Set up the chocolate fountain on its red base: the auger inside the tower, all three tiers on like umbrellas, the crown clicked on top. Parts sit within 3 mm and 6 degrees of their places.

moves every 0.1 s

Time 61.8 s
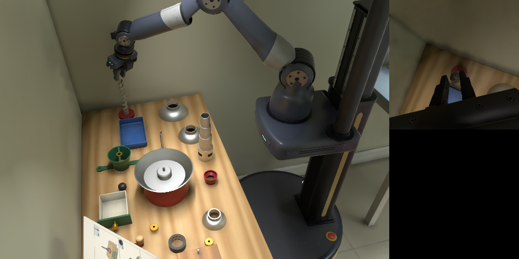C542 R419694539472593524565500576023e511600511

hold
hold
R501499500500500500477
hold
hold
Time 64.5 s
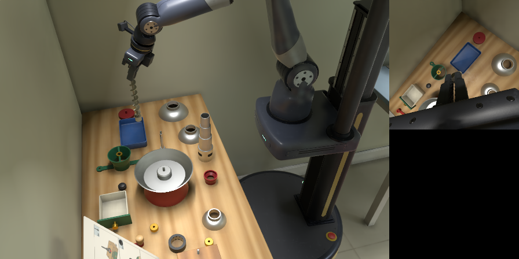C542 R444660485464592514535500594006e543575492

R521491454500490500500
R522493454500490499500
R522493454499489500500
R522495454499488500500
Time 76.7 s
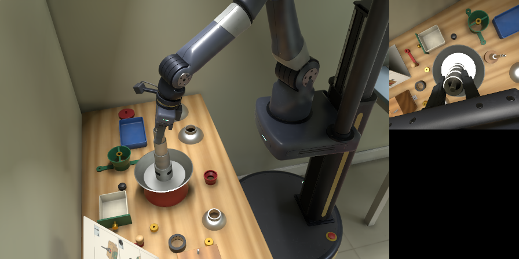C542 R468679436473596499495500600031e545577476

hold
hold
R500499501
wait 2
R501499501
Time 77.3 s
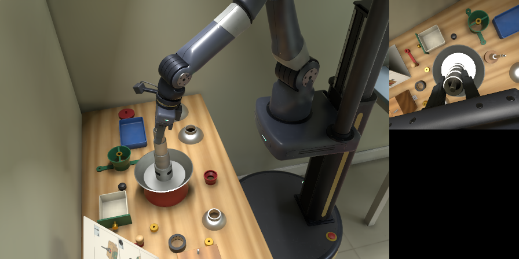C542 R468679436474596499495500600031e545577476

R501499501500500500513
hold
hold
hold
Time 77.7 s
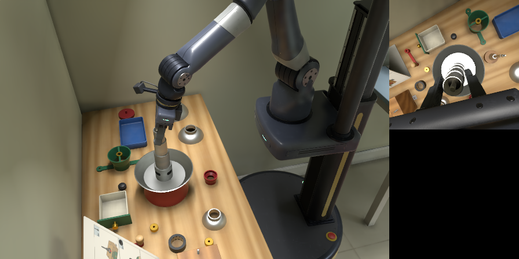C542 R468679436474596499495500600044e545577476

R501497501500500500514
R502490501
R503481501
R505472502
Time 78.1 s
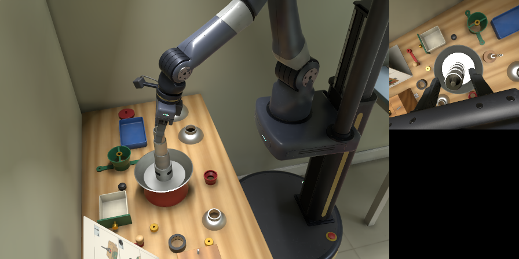C542 R469674436474596499495500600058e547576477

R506468504
R506468509500501501500
R506474517500502501500
R505483526500504501500
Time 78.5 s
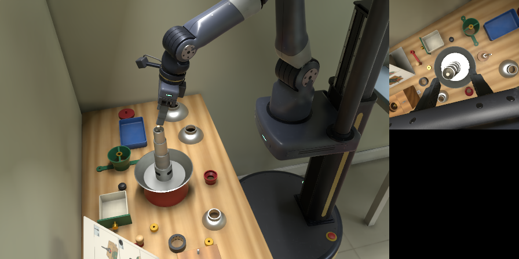C542 R471661441473596499497500600058e554572482

R504491535500507502500
R503499543500509504500
R503507548501511505500
R502513549501512506500
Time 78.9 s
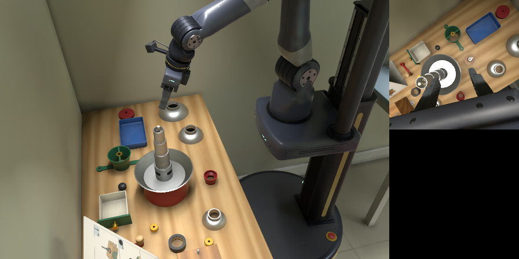C542 R472662460467594504512500599058e561570489

R501517549501512507500
R500520550502512508500
R500522549502512508500
R500524548502512508500
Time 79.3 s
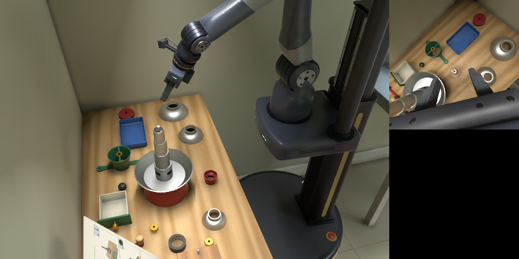C542 R472670479459590512528500596058e564569493

R499524546503512507528
R499525545504512507500
R499527546504512508500
R499528546504512507500
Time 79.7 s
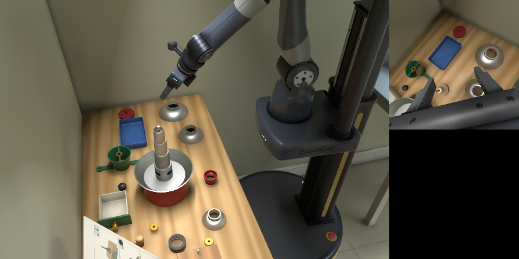C542 R471683502451583526547500588082e558570494

R499529545504512507500
R499530544505512507500
R499530542505511506500
R499531542504511506500
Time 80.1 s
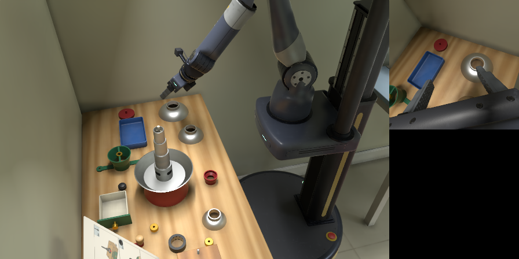C542 R471694519449577539560499580086e543575497

R498532541504510506500
R498534540504510505500
R498535537504509504500
R498535532503508503500
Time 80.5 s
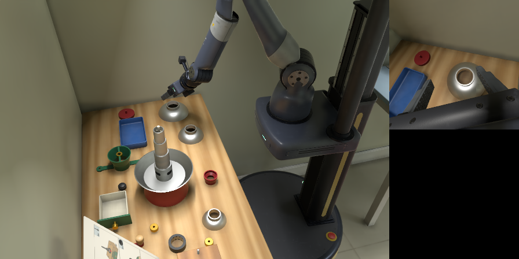C542 R470709536450570550571500571086e525586505

R497532525502506502500
R497524515
R499515506500501500500
R500507502
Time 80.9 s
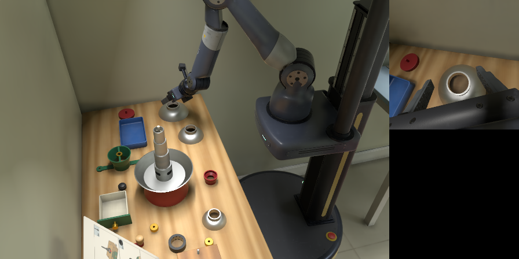C542 R469720544451569554575500567086e515596510

hold
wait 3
R501500499
hold
hold
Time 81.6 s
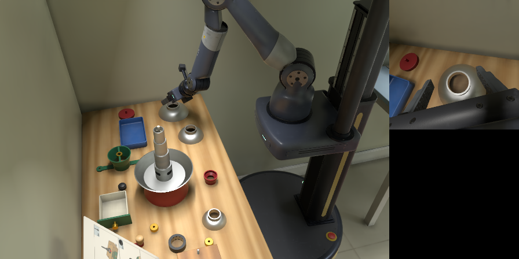C542 R469720543451569554575500567086e514596510

hold
R500506501500500500485
R499512502
R499515502500501500500
R499515502
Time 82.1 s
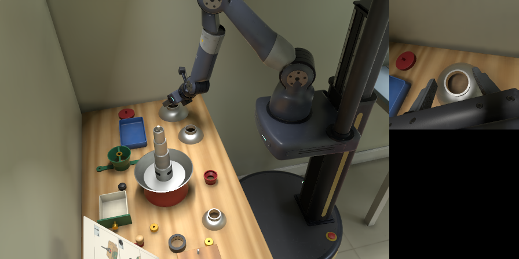C542 R468725544452569554575500566071e511600511

R499513502
R500510502
hold
R500501500
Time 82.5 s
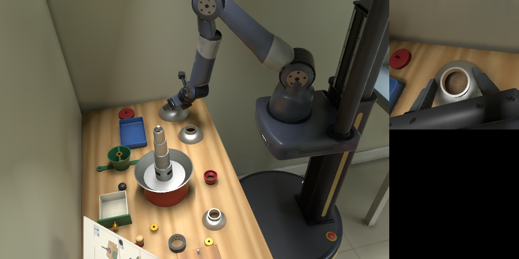C542 R468729545452569554575500566071e508604512

hold
R501499500500500500460
R501499500500500500460
R500500500500500500460
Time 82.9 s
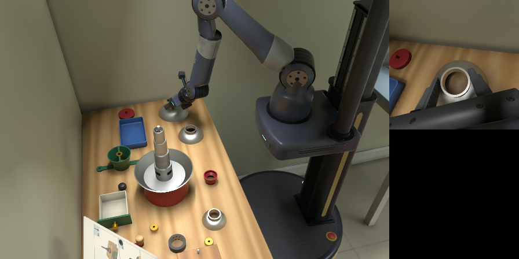C542 R468729544452569554575500566055e508604512

R500500500500500500460
R501500500500500500490
R501500500500500500490
R501500500500500500490
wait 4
R501491500
R501480498
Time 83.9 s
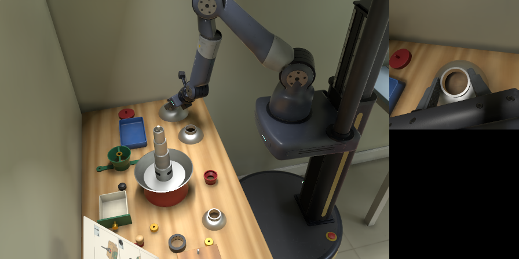C542 R468728544452569554575500566054e509603512

R500468491500498501500
R500461482500496500500
R500457474500494500500
R500458468500492500500
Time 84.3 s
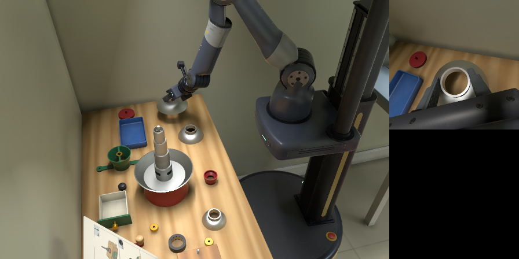C542 R468712537449569552571500570054e521589505

R500460465500492500500
R499461464500491500500
R499462462500490500500
R499463461500490500500
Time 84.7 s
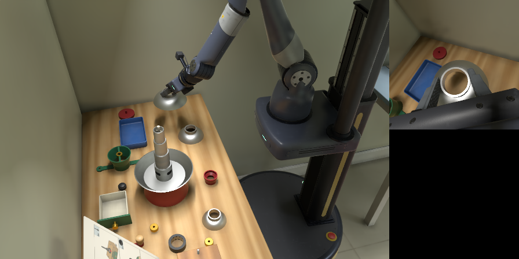C542 R468695521443569545561499579054e538578497

R499464459500490500500
R499465459500490500500
R499466458500489500500
R499466457500488500500
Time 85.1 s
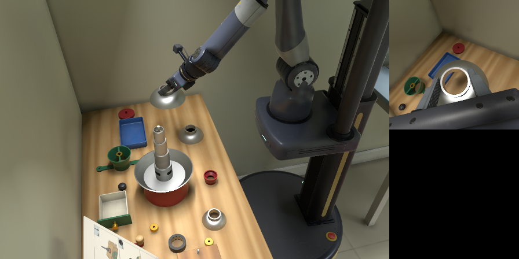C542 R468680502438570535548499588054e555571492

R499467457500488500500
R498468457499489500500
R498469456499489500500
R499470455500488500500
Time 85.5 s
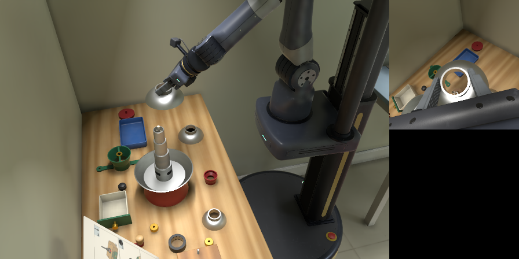C542 R467666483433571523532499595054e567569492

R499471454500488500500
R499473454500489500500
R499475453500489500500
R499476451500488501500
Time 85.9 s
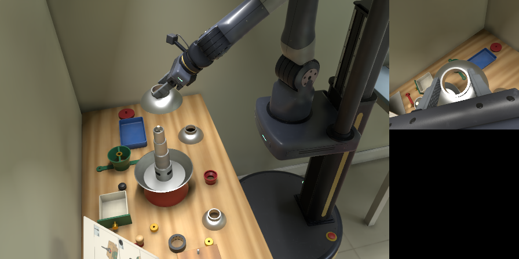C542 R467654461430571511515499599054e571568492

R499481451499489501500
R499488453499490500500
R500498460500491500500
R500508470500493500500
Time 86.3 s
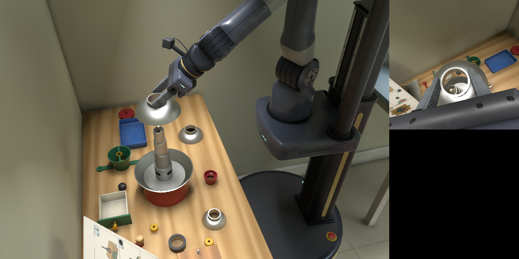C542 R467649441429571500499499600054e568569488

R500514483499496500500
R500515493
R500509499500499500500
hold
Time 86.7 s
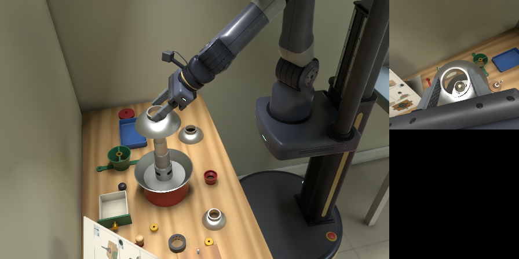C542 R467655436429571497496499600054e565570485

R501500501
hold
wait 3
R500499502
hold
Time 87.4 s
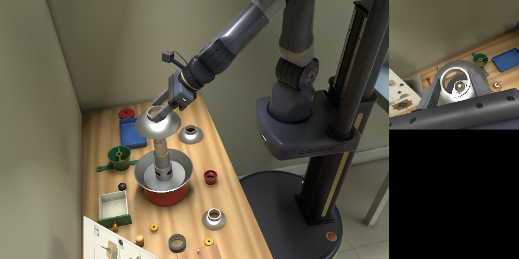C542 R467655436429571497495499600054e565570485

R500499502
hold
hold
hold
R500509501
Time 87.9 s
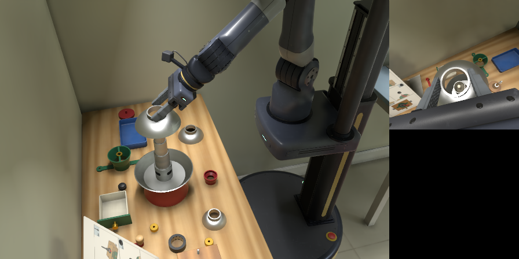C542 R467655436429571497495499600054e565570485

R500520500
R499532500
R500541500
R500547500
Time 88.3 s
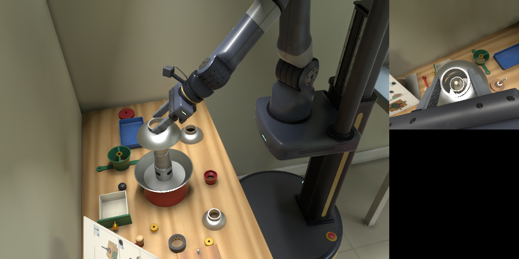C542 R467666436429570498496499600054e558572480

R500546500499500500500
R501540501
R501532501
R501524501
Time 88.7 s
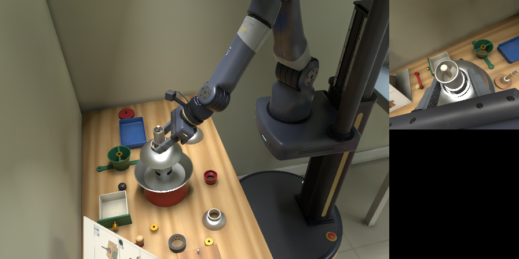C542 R466686436428570497496500600054e547577471

R501519501
R501521501
R500525501
R500523501
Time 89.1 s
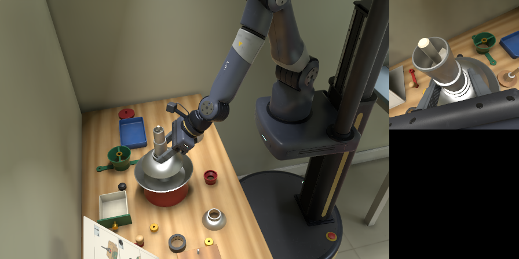C542 R466695436428570497496500600054e541582466

R500518501
R501514500
R500509500
R500504501
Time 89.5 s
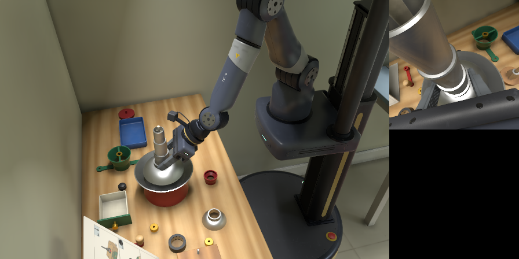C542 R466703436428569497496500600054e537586463

hold
hold
R500499501
hold
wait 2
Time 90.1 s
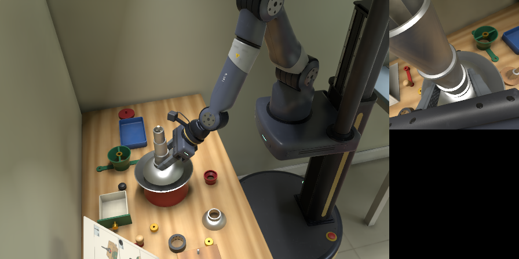C542 R466703436428569497496500600054e537586463

R500500501500500500513
hold
hold
hold
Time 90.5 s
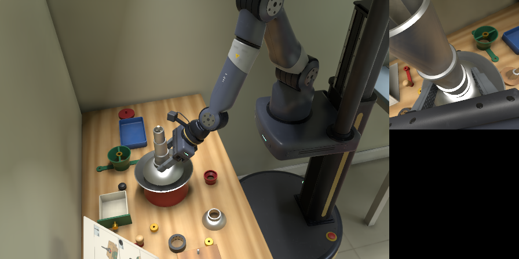C542 R466703436428569497496500600067e537586463

R501499501500500500514
R505494501
R511488501
R516480502
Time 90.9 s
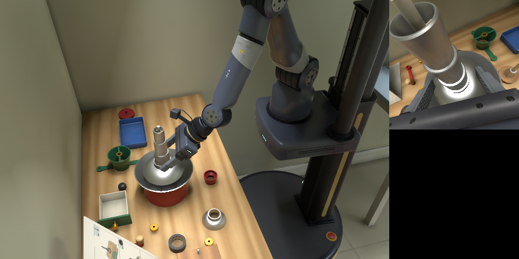C542 R469699436428569497496500600081e540584464

R519476504
R522476512
R523480522500502499500
R521489535500505498500
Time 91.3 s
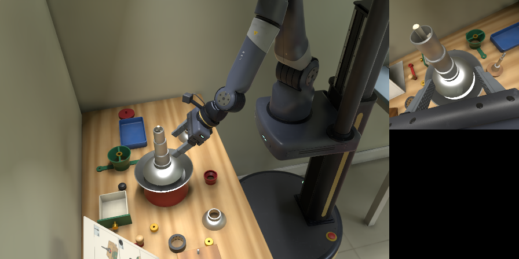C542 R479690443429570499498500600081e551576472

R518499545500508497500
R516506551500510497500
R514512553500512497497
R511516554500513497500
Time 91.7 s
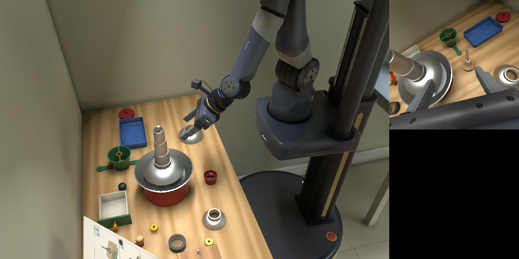C542 R485693465432573509513500599078e554573480

R509519553500514497500
R508522552499515496500
R507525550499515496500
R506528549499515497500
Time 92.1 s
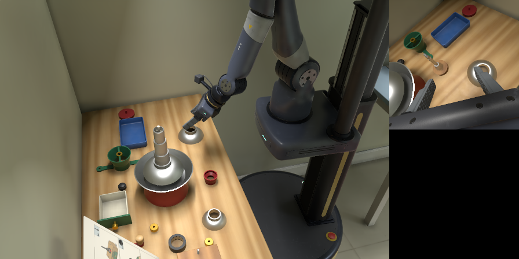C542 R488703488439577522534500594078e546575483

R504530546499514498500
R502533540500512498500
R501534534500510498500
R499529521500507499500
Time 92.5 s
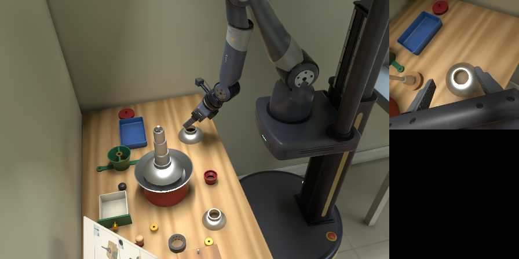C542 R489718504446578531550500587078e527585487

R499522510500504500500
R499511503
hold
R500500501
hold
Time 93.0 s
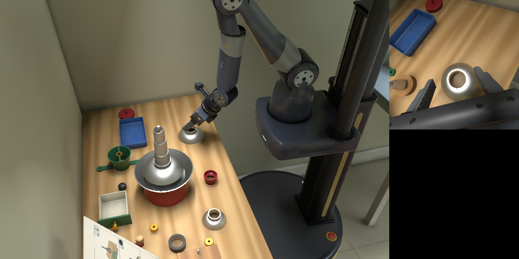C542 R488722505446578532551501586078e519591488

R501500500500500500485
R500504501
R499510502
R498514502
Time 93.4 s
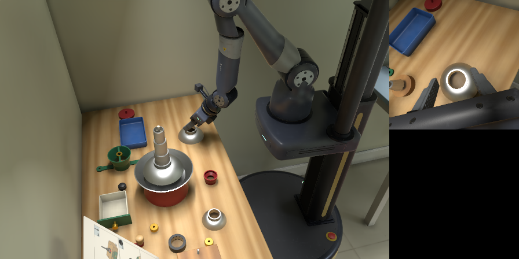C542 R488723505446578532551501586064e517593488

R498516502
R498514502
R499511501
R500506500
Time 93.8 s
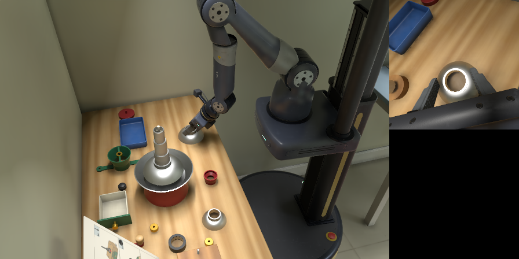C542 R487730506446578532551500586063e510600488

hold
hold
R501499501500500500460
R501499501500500500460
R500500500500500500460
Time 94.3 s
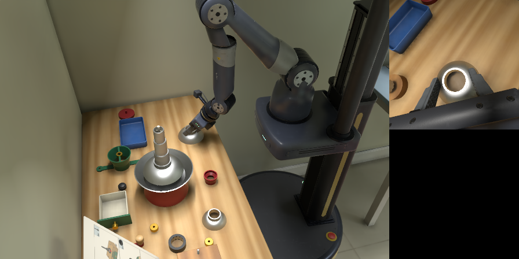C542 R487731506446578532551500586054e510600487

R500500500500500500460
R501500500500500500490
R501500501500500500490
R501500501500500500490
hold
hold
R500500500
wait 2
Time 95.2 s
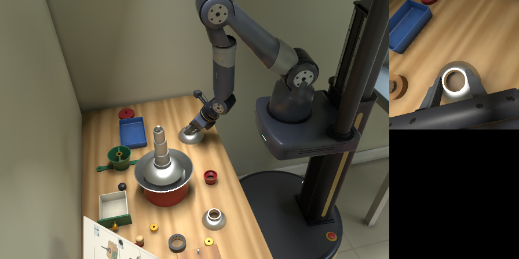C542 R487731506446578532551500586046e510600487

R500491500
R500480499500499500500
R499468494500497500500
R497460488500496500500
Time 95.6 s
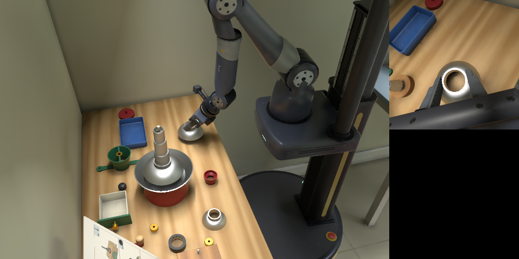C542 R487723505446578531550500587046e518592488

R495455482500495500500
R494454477500493500500
R492455474500492500500
R491455472500491500500
